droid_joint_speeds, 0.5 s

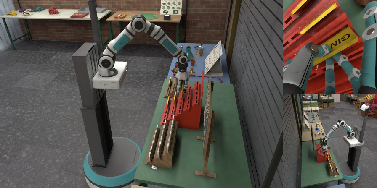R joints -8 37 99 -1 41 13, 620 82 201, 5 0 -100, 100 -8 5, 5, tips 0 -11 146, 94 -30 144, 6 8 147, -6 8 146, -89 -29 145. Torso joints 796. Base. Camera 569 -1501 1144, -15 83 -54, 99 15 -5

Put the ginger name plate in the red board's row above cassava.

[0.01, 0.02, -0.01, 0.02, 0.00, -0.02, 1.00, 0.000, 0.000, 0.000, 0.000, 0.000, 0.000, 0.000, 0.000, 0.000, 0.000, 0.000, 0.000, 0.000, 0.000, 0.000, 0.000, 0.000, 0.000, 0.000]
